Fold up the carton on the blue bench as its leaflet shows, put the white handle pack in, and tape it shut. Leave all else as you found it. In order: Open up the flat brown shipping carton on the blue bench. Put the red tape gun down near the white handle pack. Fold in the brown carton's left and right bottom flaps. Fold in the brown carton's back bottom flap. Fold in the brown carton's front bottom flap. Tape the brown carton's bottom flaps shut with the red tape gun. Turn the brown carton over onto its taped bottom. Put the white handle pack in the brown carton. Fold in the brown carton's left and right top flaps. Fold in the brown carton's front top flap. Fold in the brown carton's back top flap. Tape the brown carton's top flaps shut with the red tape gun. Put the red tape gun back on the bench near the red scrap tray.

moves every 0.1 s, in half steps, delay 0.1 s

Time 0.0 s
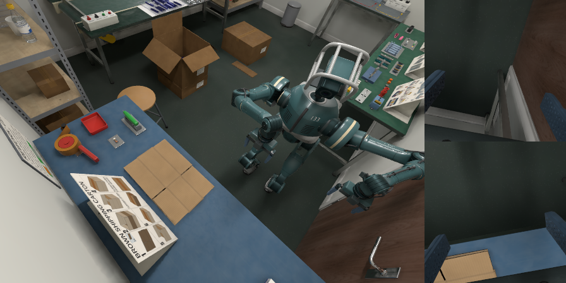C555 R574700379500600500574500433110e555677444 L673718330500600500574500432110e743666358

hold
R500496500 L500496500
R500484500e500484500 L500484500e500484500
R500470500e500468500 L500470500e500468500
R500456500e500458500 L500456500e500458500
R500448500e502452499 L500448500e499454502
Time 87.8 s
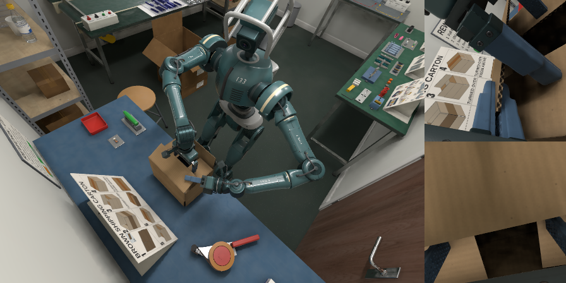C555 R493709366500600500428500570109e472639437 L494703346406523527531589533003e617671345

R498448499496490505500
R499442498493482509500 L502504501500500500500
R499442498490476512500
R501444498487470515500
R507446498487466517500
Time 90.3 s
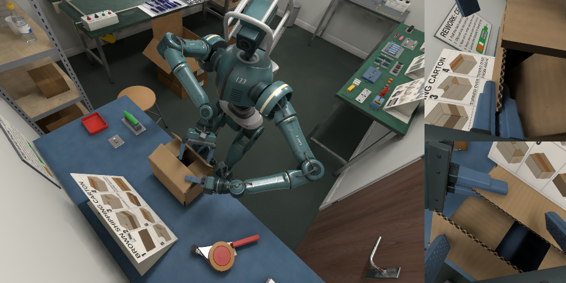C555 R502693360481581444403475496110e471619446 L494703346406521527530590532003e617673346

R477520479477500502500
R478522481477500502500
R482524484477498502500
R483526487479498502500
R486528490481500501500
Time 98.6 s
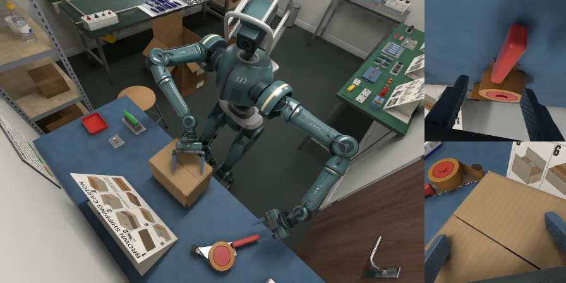C555 R497706354503562422400500497109e455641451 L574734298433571479530500404060e643651360

hold
L499502498500500500500
hold
R498526501
Re494534500
Re483566508
Re482580512
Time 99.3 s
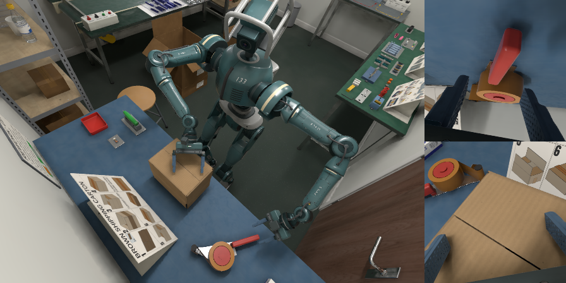C555 R497706353503562422400500497109e454643452 L574735297432571479530500404060e643651360

R497528503e488584511
Re495590511
Re501590511
Re507588510
Re514588510
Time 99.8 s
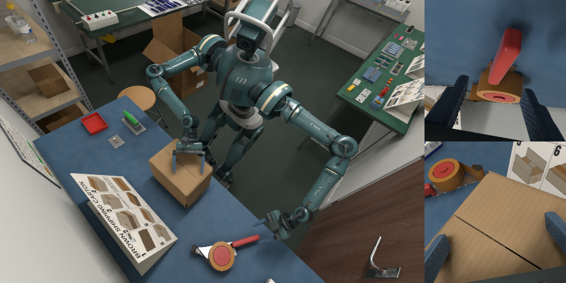C555 R497706354503562422400500497109e451664456 L574734297433571479530500404060e643651360

Re520586510
R495530503e524578509
Re520550504
R495530503508502500500
hold
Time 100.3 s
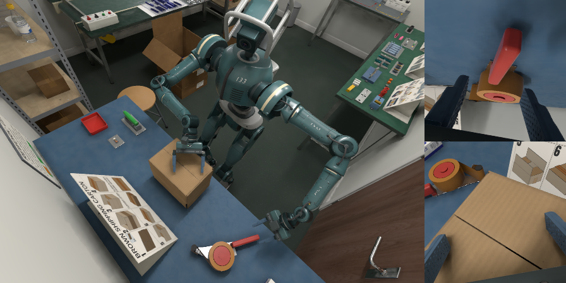C555 R497706354503561421400500497109e454682459 L574734297432571479530500404060e643651360

hold
L484528491
L471552484500502500500
R496530501 L464562481
L466558480
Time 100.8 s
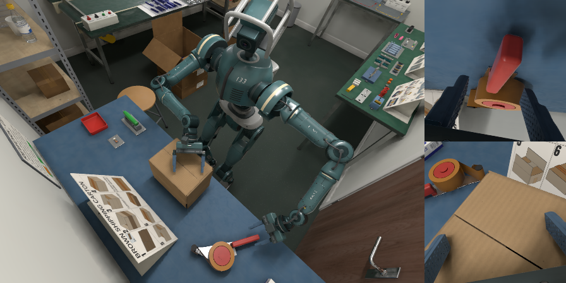C555 R497706354503562421400500497109e454682459 L571741295432571480529500404060e640654357

L469546485
L472534488
L474528490
L476526491
L485518494
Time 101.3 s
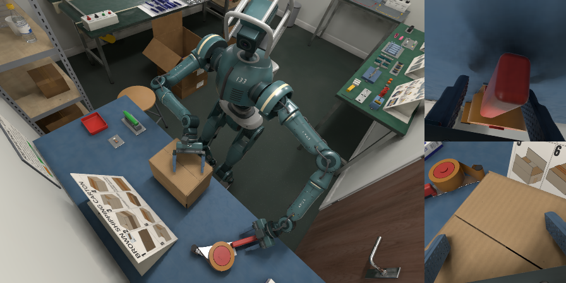C555 R497706354503562421400500497109e455682459 L563751293432571480529500404060e631662351

L495508496
hold
L498500499500500500460
L499500498500500500460
L499502498500500500460
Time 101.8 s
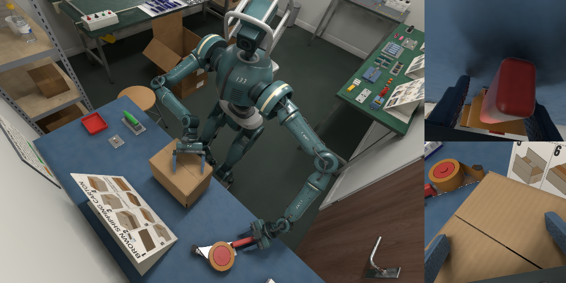C555 R497706354503562421400500497109e455682459 L562753292432570479529500404053e629664350

L501502498500500500460
L500504500502500499461
hold
L498504499500502500500
hold
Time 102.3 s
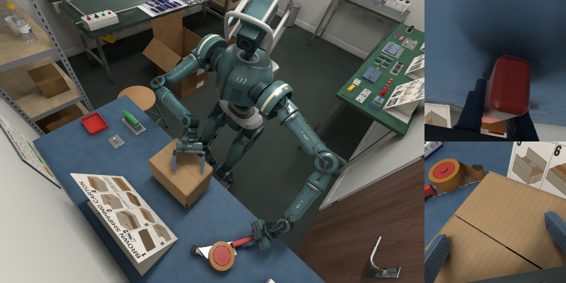C555 R497706354503562421400500497109e455682459 L562753292432571480529500404022e629664350

hold
hold
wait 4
L499490498
L499472498
L497446497
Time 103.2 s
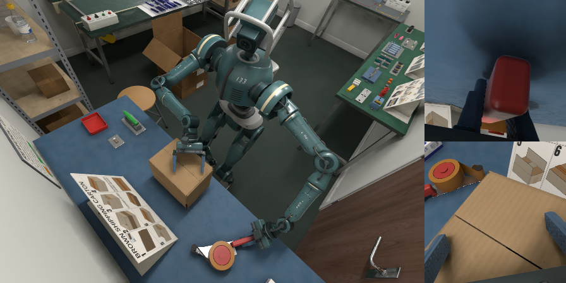C555 R497706353503562421400500497109e455682459 L562752292433572481528500404022e630663350

L494424498
L492402500
L483390501
L474388505493512502500
L466394509488526499500
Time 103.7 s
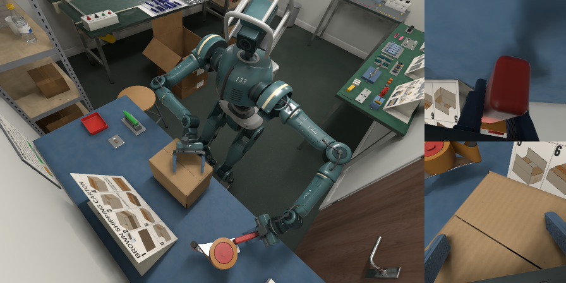C555 R497706353503562421400500497109e455682459 L560729293434572481527499404022e637656355

L459396511485534496500
L457398511485536496500
L455398512483538495500
L457398513483538495500
L457400513481538495500
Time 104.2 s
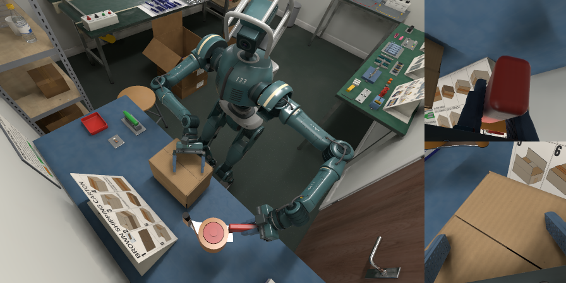C555 R497706353503562421400500497109e455682459 L550702296435576493493485401022e637654355

L457400511481538495500
L456400510481536495500
Re502504499 L456400510481536495500e450488469
L457400511481536495500e444480470
L457398511479536494500e441474473
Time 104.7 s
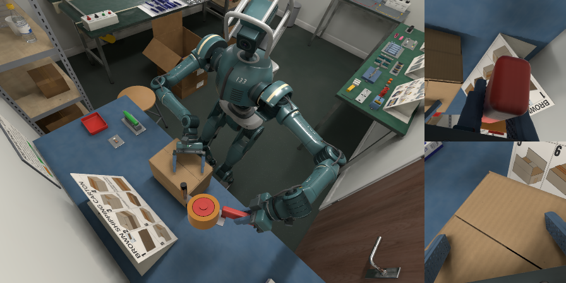C555 R497706353503562421400500497109e455682459 L540675300442582501457471414022e626654348

L458402509479534494500
L458400509477534493500
L458400509477532492500
L458400509477532492500
L457402506475532493500
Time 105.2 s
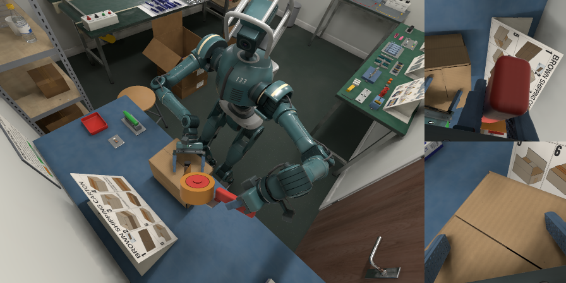C555 R497706353503562421400500497109e455682459 L529648303452588501429462440022e607644341

L457400506475532493500
L454402508475530493500
L449406512473530492500
L440418520471528492500
L432430528471528492500
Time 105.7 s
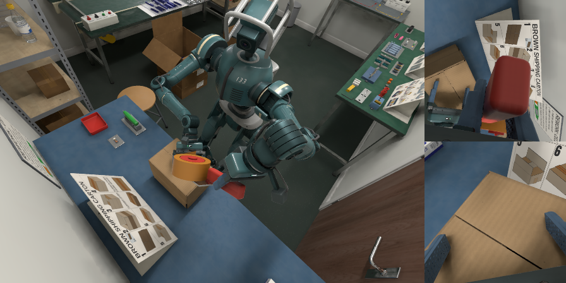C555 R497706353503562421400500497109e455682459 L517622306460591492412459475022e584625343

L421452538469526491500
L412472546469526491500
L407488550469526491500
L408496555469526491500
L408500555467524491500
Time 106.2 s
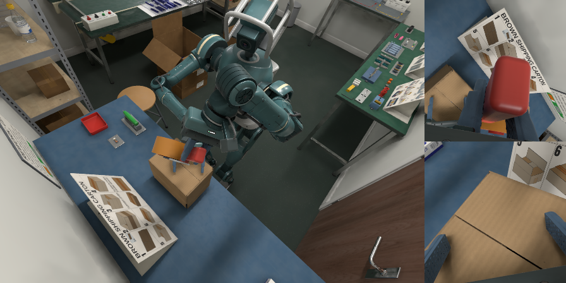C555 R497706353503562421400500497109e455682459 L495613318465590474406466509022e567615352

L408500555467522493500
L409500555467522493500
L413504558467522493500
L416512561465522492500
L421522565465522492500
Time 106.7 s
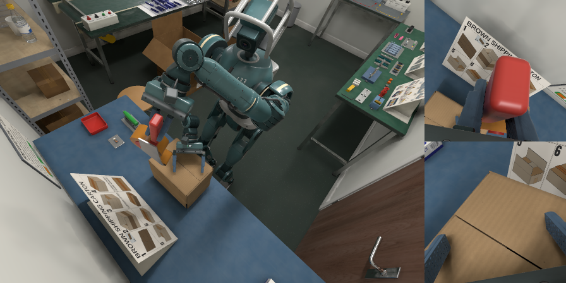C555 R497706353503562421400500497109e455682459 L471614334465580452409482537022e554612360

L429534567467524491500
L436542571470524489500
L442550573475528485500
L445554576481528480500
L448556575490520483500
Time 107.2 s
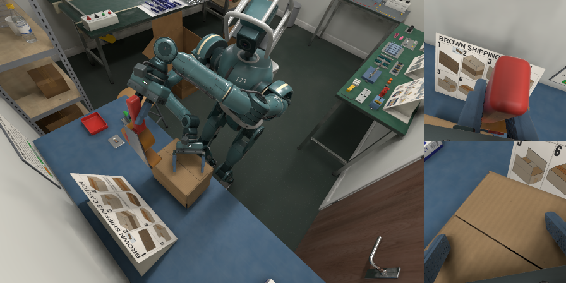C555 R497706354503562421400500497109e455682459 L454624354460569440420506560022e544614366

L447556576497510489500
L449558577
L452556576501502498500
L469544572
L489534568
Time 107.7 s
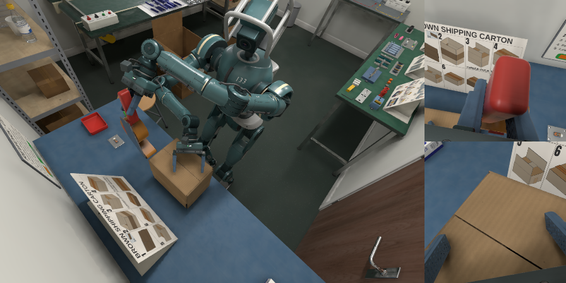C555 R497706354503562421400500497109e455682459 L441639375461570440425514565022e530619377

L502530567
L502532565
L501540561
L504550551
L509562534e494516500
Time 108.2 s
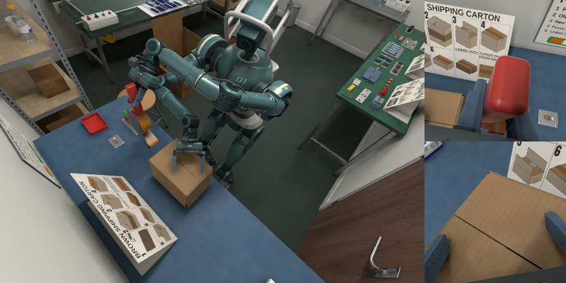C555 R497706354503561421400500497109e455682459 L441649393461570440426514565022e525621384

L511568520
L511572512
L510568507
L508544502
L502516499
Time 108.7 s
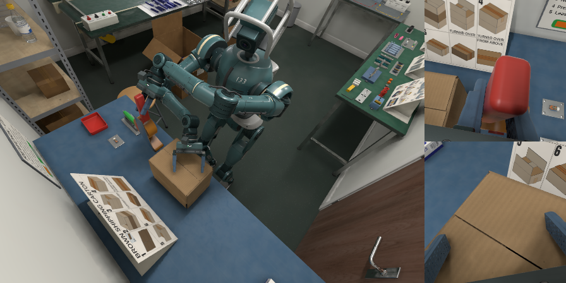C555 R497706354503562421400500497109e454682459 L444667398461570440426514565022e523628382

hold
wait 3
L497498497
L497498495
hold
hold
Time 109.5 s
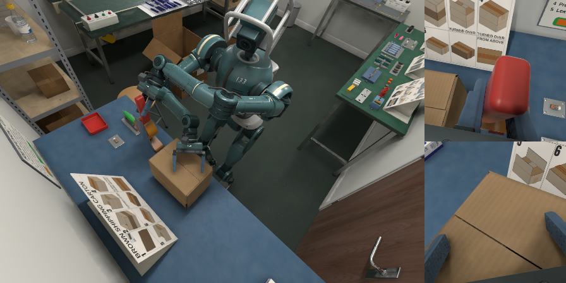C555 R497706354503562421400500497109e454682459 L444667398461570440426514565022e523628382

hold
L507502491498500499500
L512504487497500497500
L515504483497500495500
L517504484497500495500
L518504482497500497500
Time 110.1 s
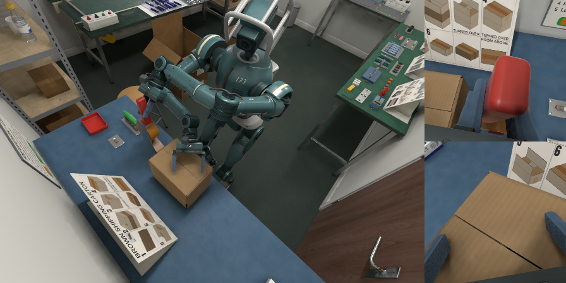C555 R497706354503562421400500497109e454682459 L446668396462570439426517565022e524628380

L515504483497500497500
L513504485494498492500
hold
hold
hold
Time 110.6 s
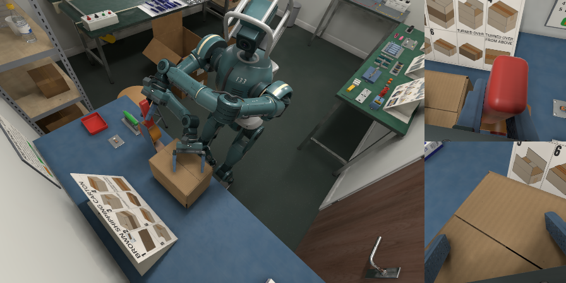C555 R497706354503561421400500497109e455682459 L449669393462569439426516565023e526628377

L504488493
L504474493
L504466493
L506466493
L504468493
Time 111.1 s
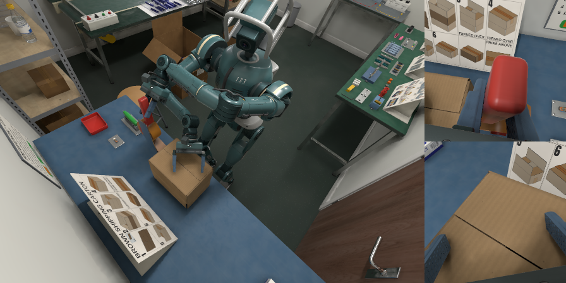C555 R497706354503562421400500497109e454682459 L449663393462570439426516565023e527626377

L505470491495500495500
L507472491497500497500
L507474490499500498500
L509476490498500499500
L510478488500498500500
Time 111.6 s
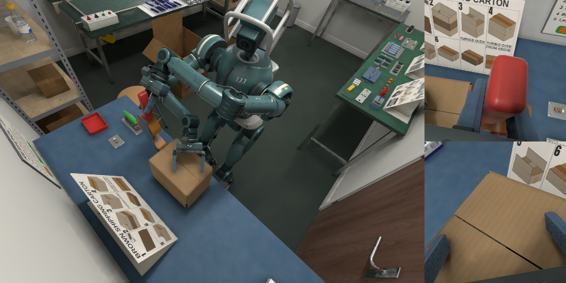C555 R497706354503562421400500497109e454682459 L450656393461570440426515565023e528623377

L509480490501500502500
L508482488503500503500
L513486485505500505500
L518492480507500506500
L518502482507500506500
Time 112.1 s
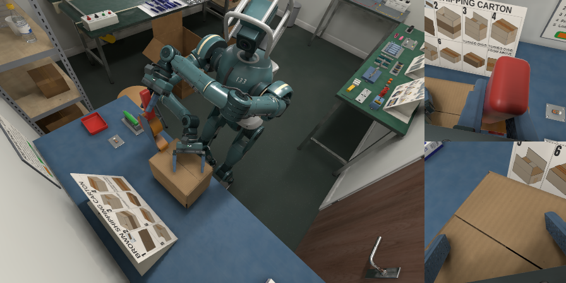C555 R497706354503562421400500497109e455682459 L453652390459570442425511565022e532621374

L512510487505500505500
L509512490503500503500
L509512490503500503500
L505514491
hold
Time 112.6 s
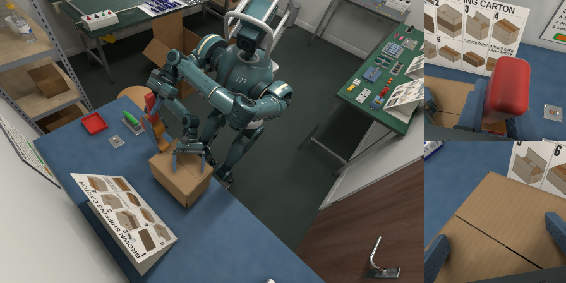C555 R497706354503562421400500497109e455682459 L456652387456570444425505566022e536622368

hold
hold
L508514488504500501500
L517512478505500504500
L522510473505500504500
R494528500 L520510474506500502500
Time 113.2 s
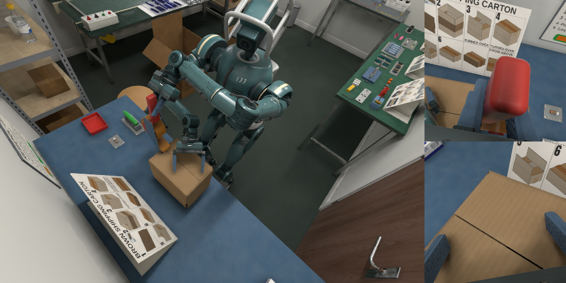C555 R497706354503561421400500497109e455683459 L458652385455570445425504566022e539622365

R494514500 L511510482
R496500505
R511498528
R529496552 L498510499500500500500
R540498565
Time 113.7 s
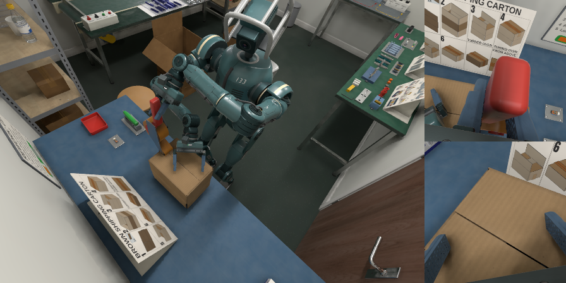C555 R498705356502564423400500497109e454682459 L461652382454571446425502566022e542622362

R542498566
R542500564
R539502559e496510513
R525516538e499510510
R507528512 L501510498
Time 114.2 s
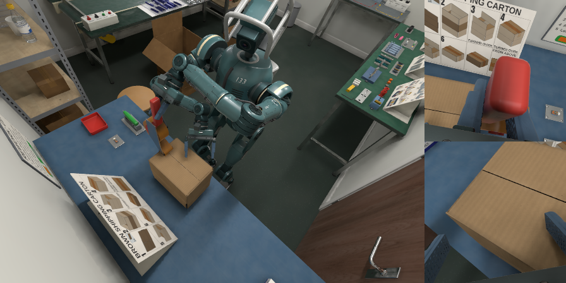C555 R509705373502564423400500498109e453686464 L461652382454570446425502566022e542622362

R500526500 L509510490502500501500
R500528500 L518510480503500503500
L527510470505500504500
L530510467507500504500
L533510466507500504500
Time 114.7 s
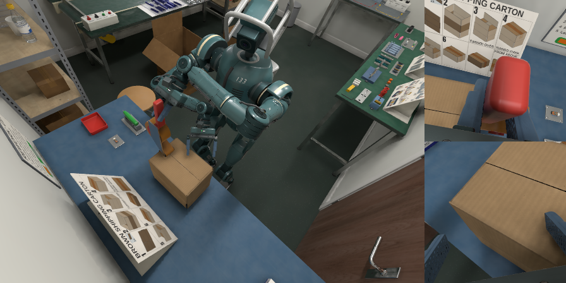C555 R510706375500562421400497497109e453687465 L465652379452570447425499566022e546623358

L535510464507500506500
L541512458507500506500
L547512451507500506500
L552512448507500506500
L552514448509500505500e578522466
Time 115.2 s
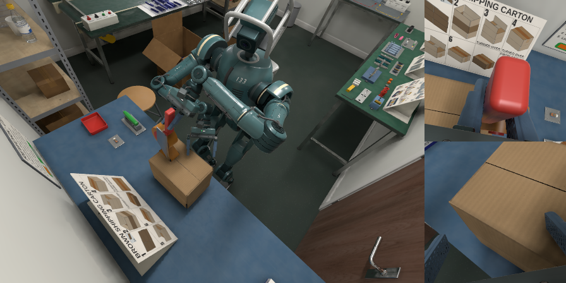C555 R510706375500562421400496497109e453687464 L476651370447569451426489566022e561627348

L554514449509498505500e581522471
L555514447507498504500e582526475
L553516446505500504500e583530480
L552516448505500504500
L554516449507500504500
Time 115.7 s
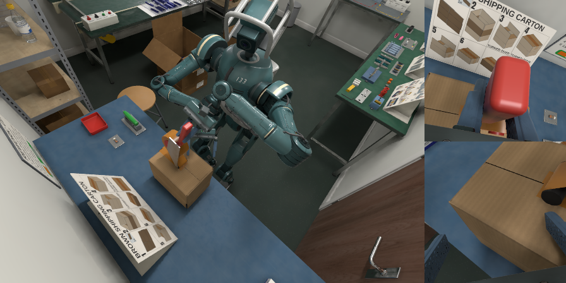C555 R510706375500562421400496497109e453687464 L490651357441568457427478564022e583633341

L552518448507500504500
L553520446507500506500
L554522449508500509500
L555524447510500509500
L553526446510500509500
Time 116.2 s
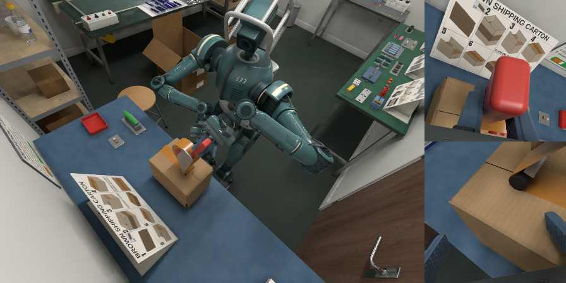C555 R510706375500562421400496497109e453687464 L504652345434565463430464562022e607643341

L553526446509500507500
L552528448509500507500
L552530448509500507500
L552530450509500507500
L549532453509500507500
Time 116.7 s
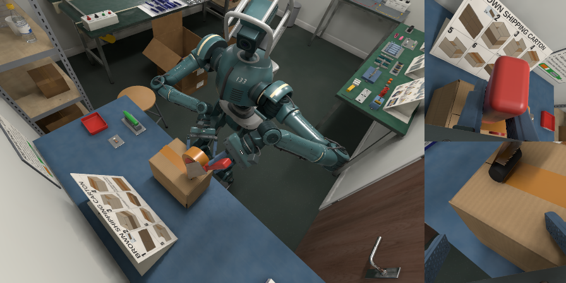C555 R510706375500562421400496497109e453687464 L518656333425559471437447556022e629651350

L544534456508500509500
L541534458510500509500
L541534460510500507500
L539536459510500507500
Re500508506 L538536461510500509500e526512526
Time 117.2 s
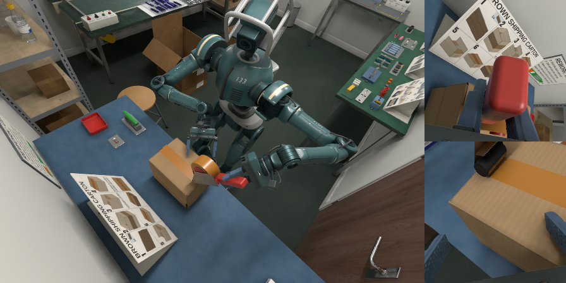C555 R510706375500562421400496497109e453687464 L530662323417551478446431548022e643653360

L541538460511500512500
L543538458515500515500
L546538457518500518500
L541536458519500520500
L533534466520498524500
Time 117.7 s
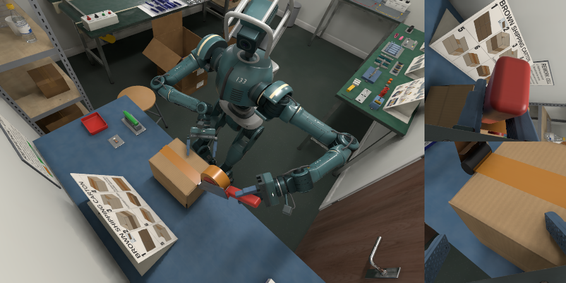C555 R510706375499562422400496497109e453687464 L541670313410541486457418538022e649656367

L524544474519498522500
L521552479517498519500
L518550482517498519500
L507536491513498514500
L496518501508500509500
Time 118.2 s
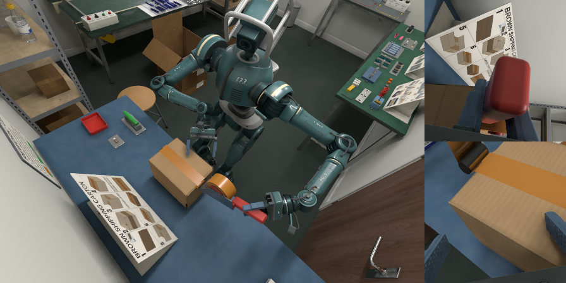C555 R510706375499562422400496497109e453687464 L548682306404525490474406523022e650660368

L492510506
L493510504505500504500
L495506503
hold
hold
